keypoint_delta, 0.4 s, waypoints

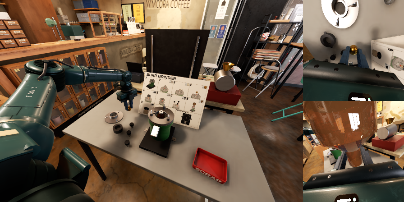R 515 255 226, -60 -1 80, 80 0 60, 42. L -143 423 539, -1 100 -1, 72 1 69, 23. Base. Head 29 35. Camera 531, 0 57 82, 100 0 0

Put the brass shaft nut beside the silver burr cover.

R500500500508499505492499493 L492549504495499494505500509 E500500
